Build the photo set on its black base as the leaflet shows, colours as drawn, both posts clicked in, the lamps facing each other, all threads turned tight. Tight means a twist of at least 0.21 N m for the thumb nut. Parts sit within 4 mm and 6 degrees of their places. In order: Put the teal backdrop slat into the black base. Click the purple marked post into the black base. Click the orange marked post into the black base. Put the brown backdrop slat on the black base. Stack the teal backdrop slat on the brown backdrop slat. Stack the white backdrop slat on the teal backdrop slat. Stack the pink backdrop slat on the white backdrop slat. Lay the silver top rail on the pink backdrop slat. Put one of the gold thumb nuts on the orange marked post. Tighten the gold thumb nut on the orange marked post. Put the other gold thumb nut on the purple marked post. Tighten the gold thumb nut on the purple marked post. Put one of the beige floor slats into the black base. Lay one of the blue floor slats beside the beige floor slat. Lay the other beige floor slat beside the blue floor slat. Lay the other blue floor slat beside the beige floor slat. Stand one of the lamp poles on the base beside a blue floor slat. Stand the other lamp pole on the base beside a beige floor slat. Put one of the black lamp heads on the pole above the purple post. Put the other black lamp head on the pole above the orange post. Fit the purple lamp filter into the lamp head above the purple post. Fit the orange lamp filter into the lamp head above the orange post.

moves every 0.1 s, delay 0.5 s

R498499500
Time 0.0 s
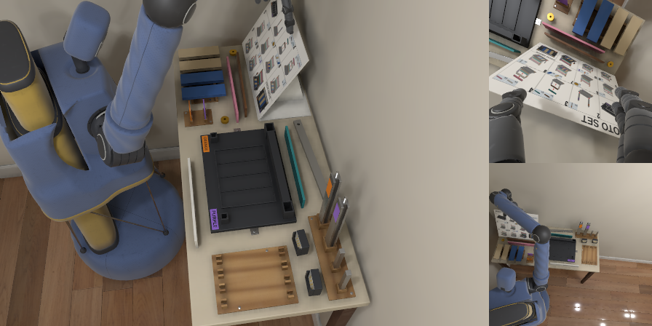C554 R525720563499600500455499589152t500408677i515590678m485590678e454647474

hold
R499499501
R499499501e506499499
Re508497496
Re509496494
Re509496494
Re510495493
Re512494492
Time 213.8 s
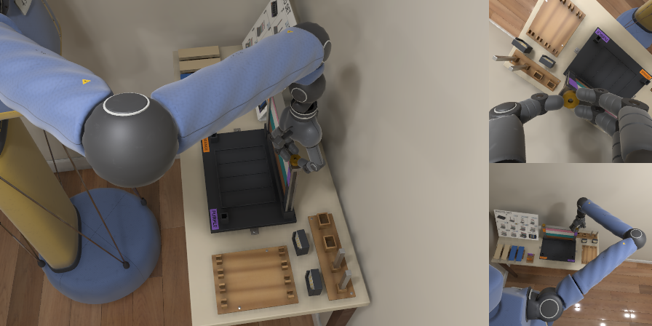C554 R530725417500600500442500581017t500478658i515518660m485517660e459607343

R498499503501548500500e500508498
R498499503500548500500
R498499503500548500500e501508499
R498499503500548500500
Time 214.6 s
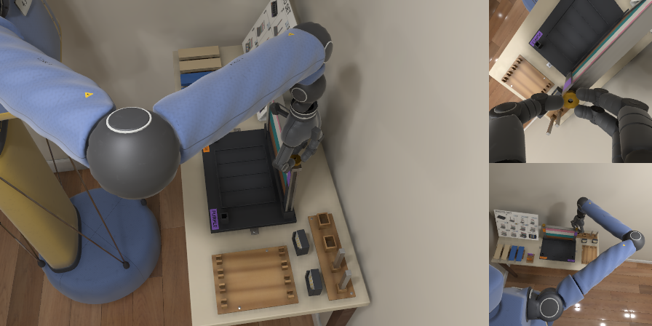C554 R530725417500600500575500567017t500478658i515518660m485517660e459612342

R498499502500532499500
hold
R499499501500502500500
hold
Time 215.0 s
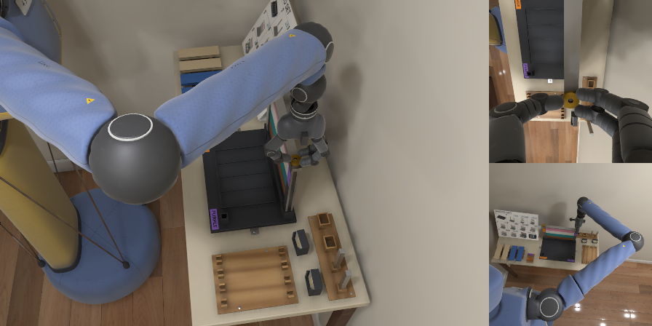C554 R530725417499600500600501500017t500478658i515518660m485518660e459614341

hold
R498499501500498500500t500510495i500491495m500491495e500495501
R498498502500494500500t500504498i500496498m500496498e501491503
R499498503500485500500t500499500i500501500m500500499e500489502
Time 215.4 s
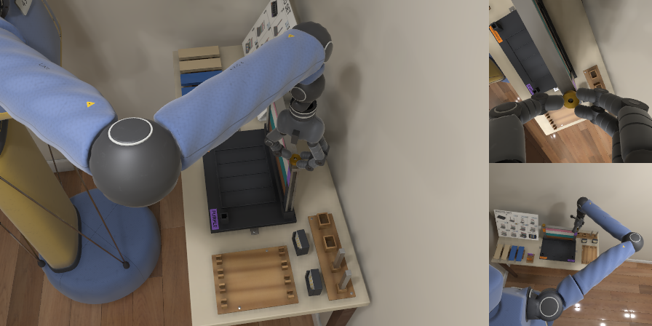C554 R530725417500600500593500463017t500478658i515518661m485518660e459616341

R499498502500476500500t500498500i500502500m500502500
R498499501500465500500t500496500i500503500m500503500e500495501
R498500501500456500500t500495500i500505500m500504500
R499499501500452500500t500495501i500506500m500507500e500495501
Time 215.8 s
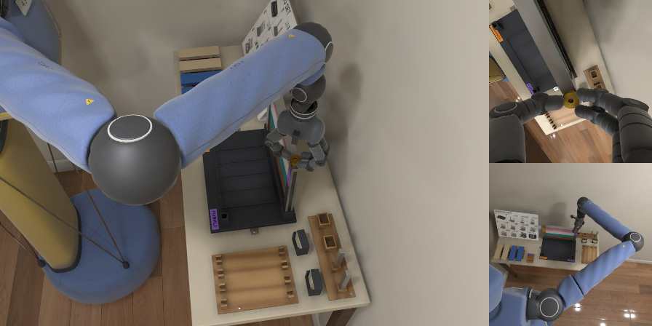C554 R530725417500600500593500464017t500478658i515518661m485518660e459615341

R499498501500452500500t500498501
R499498501500452500500m500503500e500495501
R499498500500452500500
R498498500500452500500e501494503
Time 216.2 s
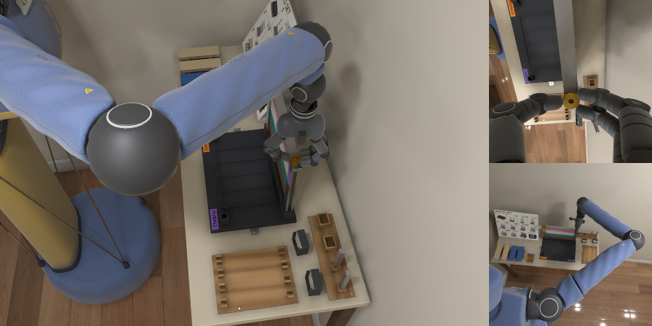C554 R530725417500600500600500507022t500476658i515520661m485520660e459611342

R498498501500452499500
R498498501500452499500
R499498501499454500500e502494504
R499498501499455500500
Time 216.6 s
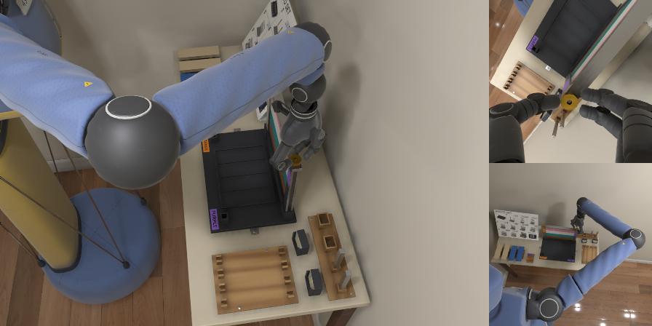C554 R530725418500600500569500572030t500473659i515525661m485526660e459608343

R499498501500455500500
R498499501500453500500
R498499501500453500500
R499498501500452500500
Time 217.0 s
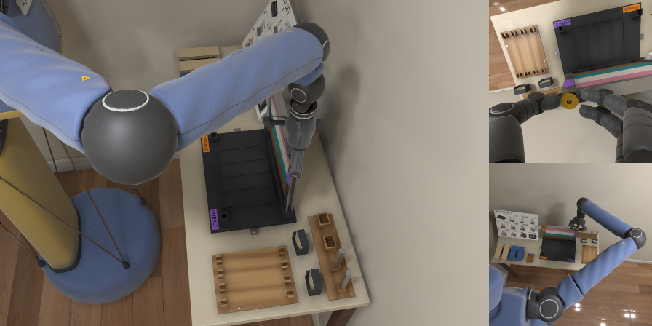C554 R530725417500600500504500600030t500473659i515526661m485526660e459606343

R499498501500452500500
R498498501500451499500e501493504
R498498501500451499500
R499498501500452500500
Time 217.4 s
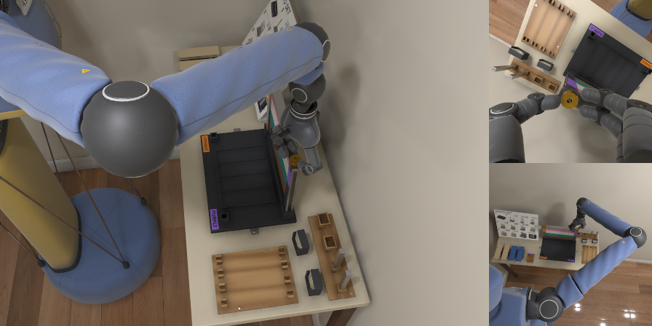C554 R530725417500600500446500584030t500473659i515526661m485526660e459603344

R498499500499453500500e502493505
R499498501500452500500
R499498501500452500500
R498498501500451500500e501492504
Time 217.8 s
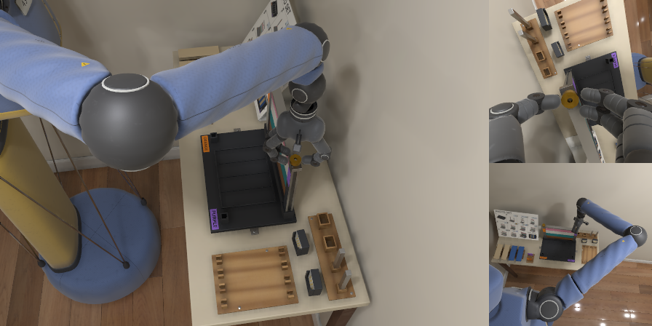C554 R530725418500600500401500517030t500473659i515526661m485526660e459601345

R498498501500452499500
R499498501500452499500
R498499500500452500500e502492507
R498498501500452500500
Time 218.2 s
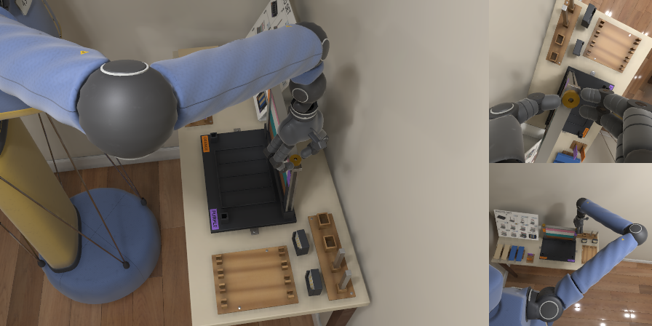C554 R530725418499600500415500447030t500473659i515526661m485526660e459597347

R498497502500458500500
R498498501500477500500
hold
hold
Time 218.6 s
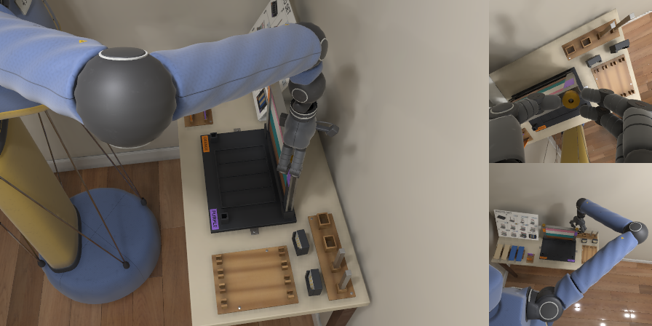C554 R530726417500600500473500404030t500473659i515526661m485526660e459593348

R499499501500500500500
hold
hold
Rt500506500i500494500m500495500
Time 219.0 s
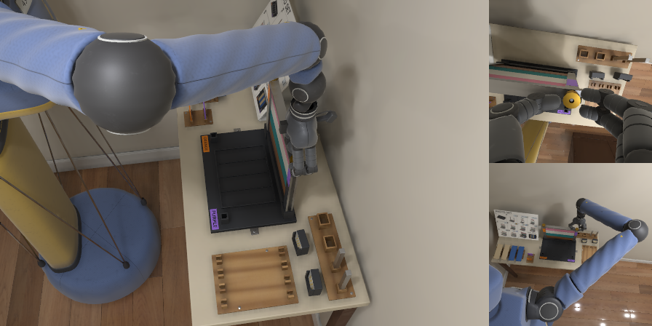C554 R530725418500600500520500402030t500473659i515526661m485526660e459589351

Re501508497
R498498501500501499500t500506500m500495500e501512495
Rt500499500i500494500m500495500e501513495
R498498500500501500500i500499500m500495500e501512496
Rt500499499i500499499m500499499e501515495
